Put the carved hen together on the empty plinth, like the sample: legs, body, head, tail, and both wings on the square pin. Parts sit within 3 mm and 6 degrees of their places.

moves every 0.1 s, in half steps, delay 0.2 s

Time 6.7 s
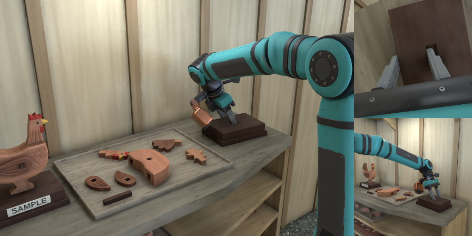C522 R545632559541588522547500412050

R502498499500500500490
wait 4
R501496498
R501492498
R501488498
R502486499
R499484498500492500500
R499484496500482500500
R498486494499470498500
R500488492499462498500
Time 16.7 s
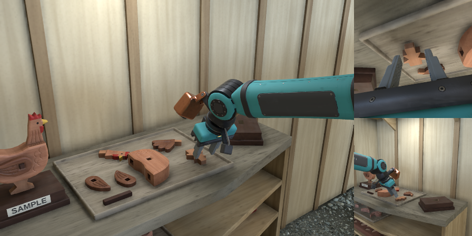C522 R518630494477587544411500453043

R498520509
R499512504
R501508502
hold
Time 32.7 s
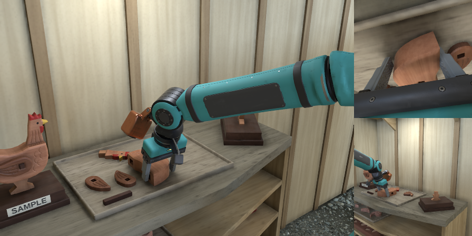C522 R486636479481594528418500443077

R502468499
hold
hold
hold
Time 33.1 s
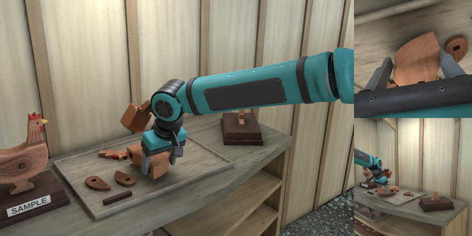C522 R486631479481594528418500443077

R508476506499502511500
R517458516496506522500
R533444530492512533500
R547446543488514540500
R556450555487516545500
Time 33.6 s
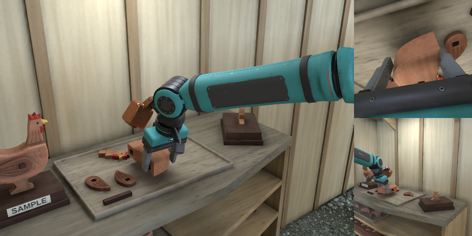C522 R487628480477594527417496444077

R562454562488516547500
R565456563489516544500
R567460565489514542500
R570460566489514542500
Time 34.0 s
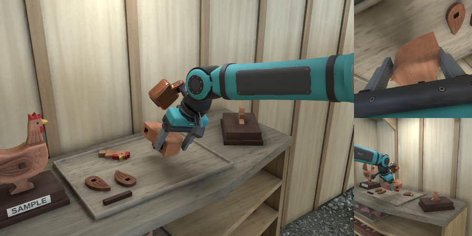C522 R495620488456587522417470453077

R570462568489514542500
R573462570489516542500
R573462571489516542500
R576462575489516542500
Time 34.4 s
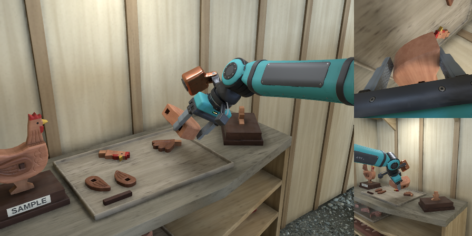C522 R507613500436574521425446463077

R578462576487516545500
R581462580487516545500
R582464582486516547500
R582464582486516547500
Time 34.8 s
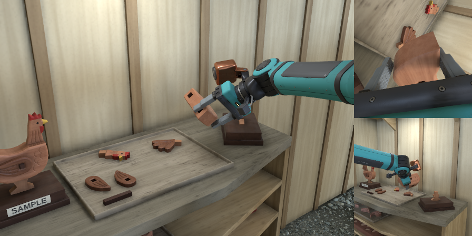C522 R521607513421557523438426474077

R582468582484516550500
R581470580484516550500
R577476577485516552500
R566484567486516547500
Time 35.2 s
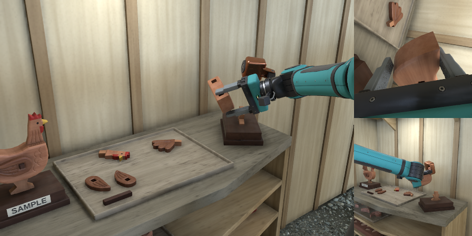C522 R535601527410535527460409486077

R554494556487514545500
R536508540489512536500
R522520527491510527500
R510522514496506516500
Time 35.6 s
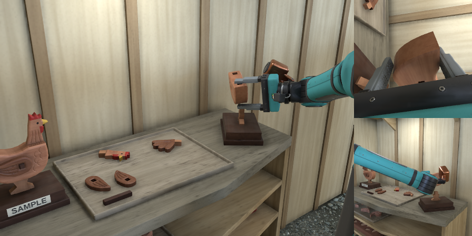C522 R548598539407511534487401497077

R503516505
R500508500501500502500
hold
hold
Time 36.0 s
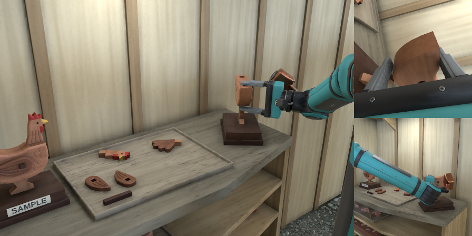C522 R551602543407500538500400501077

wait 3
R499496496
hold
hold
R498500499
R498504499502502499500
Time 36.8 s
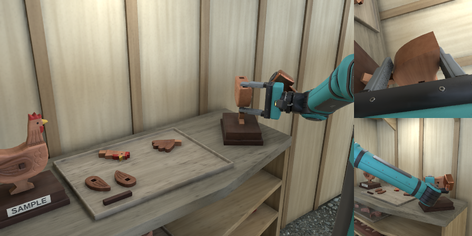C522 R551602543407500538500400501077

R498506499
R499506498
R501506498
R502506499
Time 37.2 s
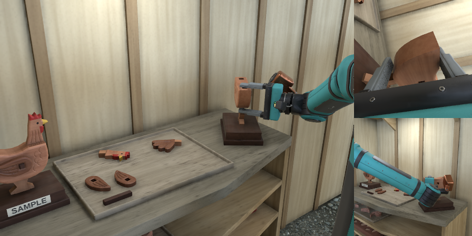C522 R550603543408500538500400501077

R499506498
R499506498
R499508498
R499510498
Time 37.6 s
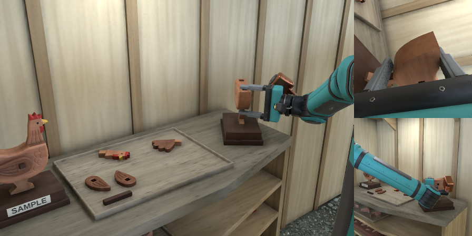C522 R550605543408500539500400501077

R499512498
R499512498
R499512498
R499512498
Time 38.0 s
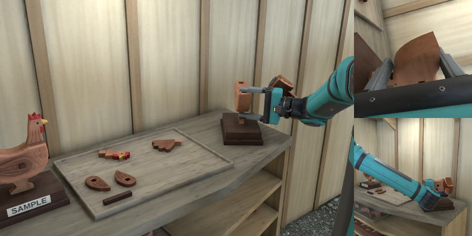C522 R550607543408500539500400501077

R499510498
R499508498
hold
hold
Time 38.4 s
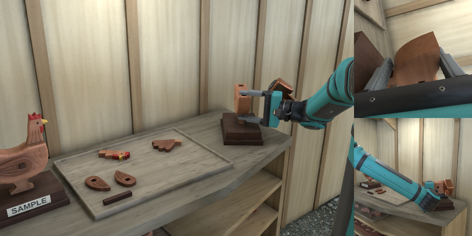C522 R550610543408501539500400501077

hold
R499498498
R499496498498500501515
hold
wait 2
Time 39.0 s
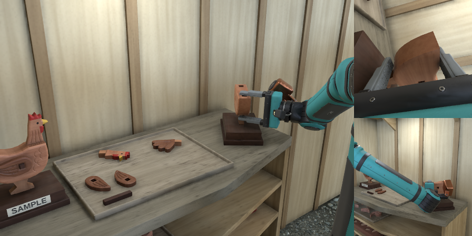C522 R550610543408500539500400501077

hold
R505498497
R512498493
R525498487
R540498481
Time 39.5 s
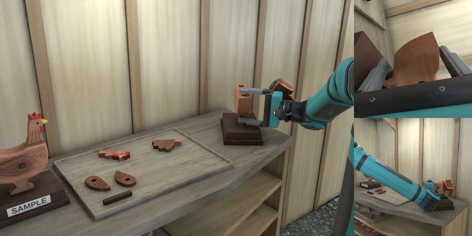C522 R551610543408501539500400501092

R557498474
R565498472
R550496476
R525498487
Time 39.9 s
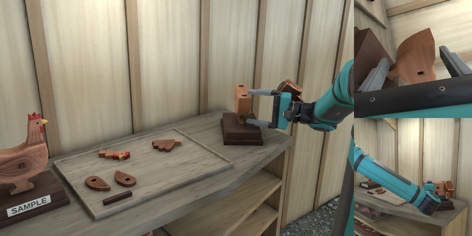C522 R558610540408500539500400501092

hold
hold
hold
R501488479505496495460
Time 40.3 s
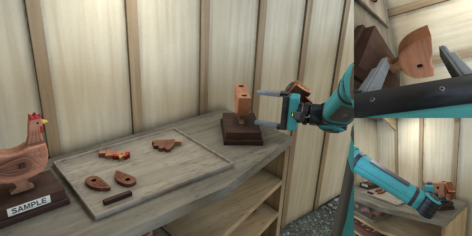C522 R563610538408501539500400501092

R500482461510492489460
R481482443519482478461
R456490437525476470500
R433496437532470465500
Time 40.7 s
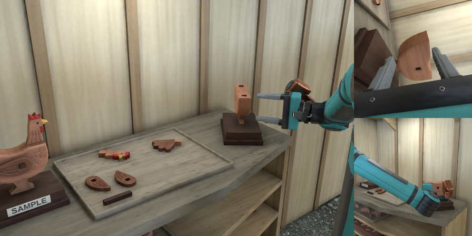C522 R563608534407503536496400498057

R420500434535466462500
R413500437535466462500
R409502438535466462500
R405502439535466462500
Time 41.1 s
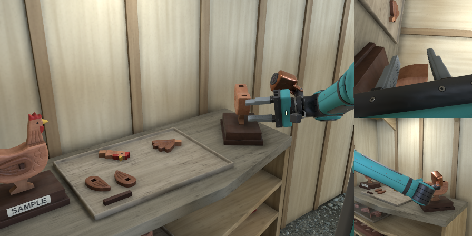C522 R552608523404518521477405477050

R401502442536466463500
R399502446536468465500
R397502449537468467500
R394504454537468469500
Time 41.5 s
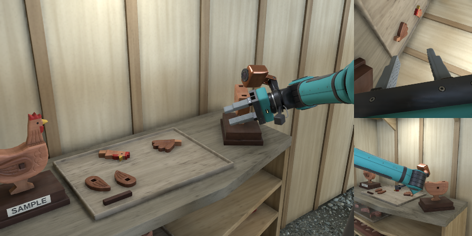C522 R535609514407537508464419453050

R394504458537466469500
R391506463536466472500
R389506466536466472500
R387510472536466474500
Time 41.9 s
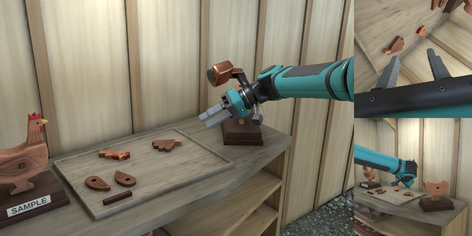C522 R516610506416554500462440430050

R387512479539466475500
R387516487539466477500
R386520493537466478500
R388524501537466478500
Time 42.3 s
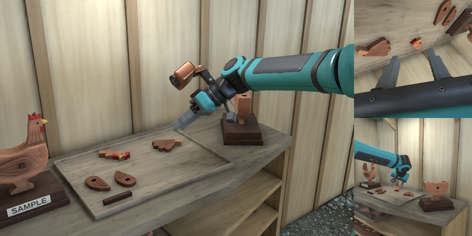C522 R497612502426568497470464412050

R392532508536466478500
R405536515532468481500
R418540520527472484500
R438542517520480490500
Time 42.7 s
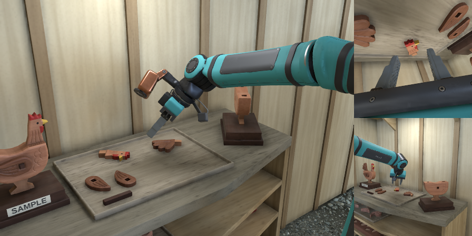C522 R478617503437578499486488402050

R454542512513488494500
R475528507
hold
R500500500
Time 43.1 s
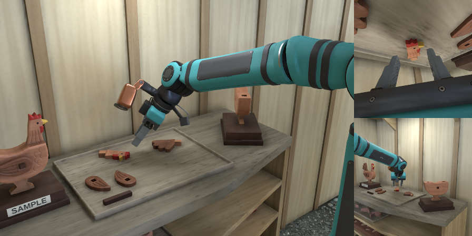C522 R467625506443582501497500400050

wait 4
R504498499
hold
hold
hold
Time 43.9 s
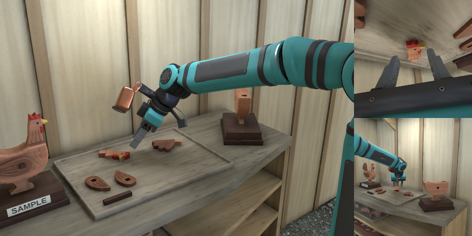C522 R466626506443582502497500400050

R498506499
R489518499
R481532499
R475540500
R477540498
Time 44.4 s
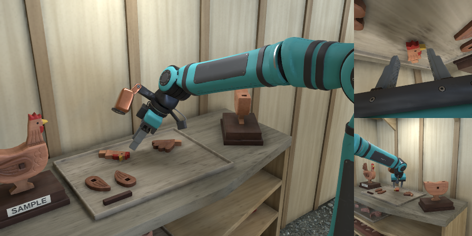C522 R465628507443582502497500400050

R479534497
R485526498
R489518499
R496510499
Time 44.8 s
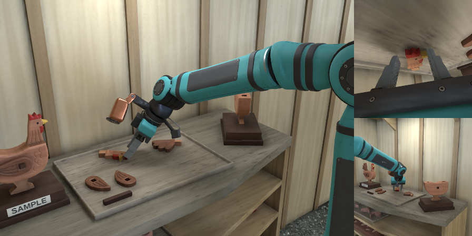C522 R461635507443582501497500400050

R498504499
hold
hold
R502496499500500500460
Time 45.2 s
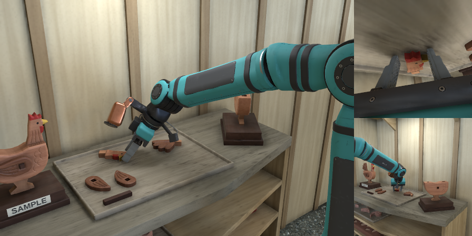C522 R459637507443582502497500400050

R502496499500500500460
R502498499500500500460
R502498499500500500471
hold
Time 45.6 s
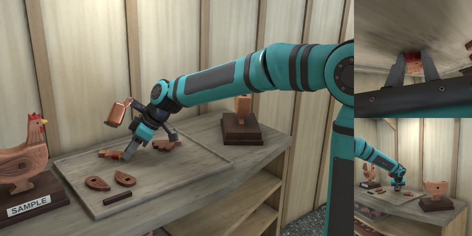C522 R459637507443582501497500400029

hold
R502494499
R501488498
R501480498
R503468497
R504462499
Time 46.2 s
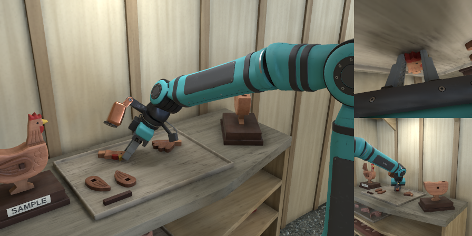C522 R459637507443582501497500400028

R502468499
R502482499
hold
hold
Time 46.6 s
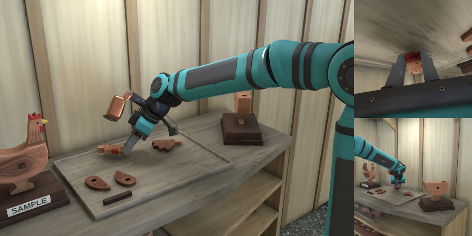C522 R459632507443582502497500400028

R509482502494508502500
R517466508486518504500
R527452516479530506500
R537450521471538506500
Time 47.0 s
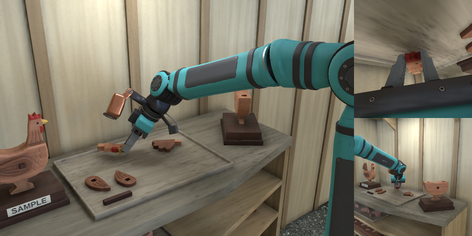C522 R460630507443582501495498400028

R544452525466544505500
R552452532464546504500
R557452534462548504500
R561452535462548504500
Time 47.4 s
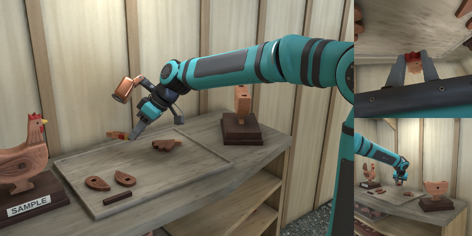C522 R466622511440580500473480406028

R562452537462548504500
R564454539464548504500
R565454541464548505500
R567454542464548505500
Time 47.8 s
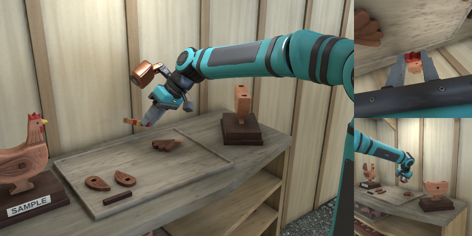C522 R476614517438578499449459425028

R567452542464548505500
R567454542462546504500
R569456541462546506500
R570456543462546506500
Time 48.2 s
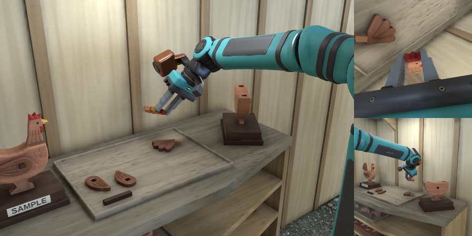C522 R488606524435576501432443454028

R570456545462546506500
R570454545462546506500
R570456545462546506500
R572456545462546506500
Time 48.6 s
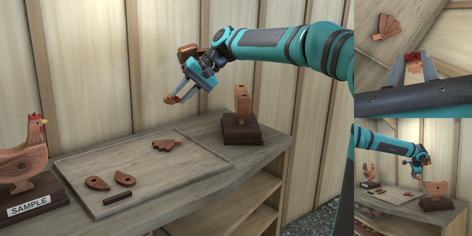C522 R500599532432573502427433488028

R572456545461544508500
R572456545461544508500
R572456545461542508500
R572456545461542508500
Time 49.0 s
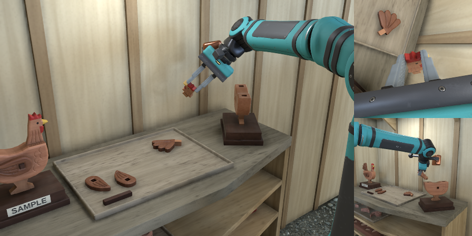C522 R512592540429571504432431524028

R570456545459542509500
R570458545459542509500
R570460545457540509500
R570462543457540509500
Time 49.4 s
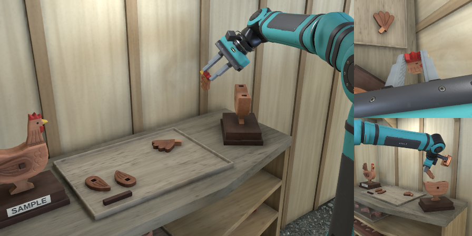C522 R525584548427568505447437557028

R570462543457538509500
R567464542457538509500
R567468542455536510500
R564470539453536511500
